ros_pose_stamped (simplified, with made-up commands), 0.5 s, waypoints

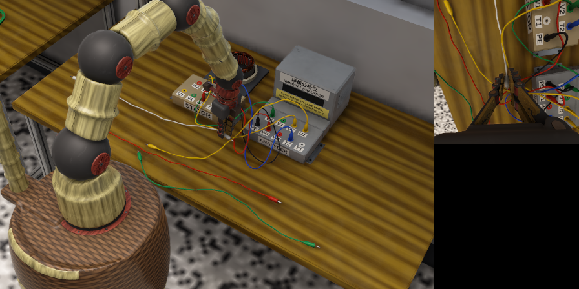R 622 -5 94, 10 12 -99, 99 -12 9, 10. Base. Camera -552 -735 1511, 57 37 -73, 55 -84 1
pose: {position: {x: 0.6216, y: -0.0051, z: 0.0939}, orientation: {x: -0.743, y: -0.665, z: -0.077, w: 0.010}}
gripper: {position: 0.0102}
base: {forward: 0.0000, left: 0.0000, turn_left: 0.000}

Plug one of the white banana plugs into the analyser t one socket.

pose: {position: {x: 0.6493, y: -0.0671, z: 0.1649}, orientation: {x: -0.793, y: -0.530, z: -0.296, w: 0.051}}
gripper: {position: 0.0005}
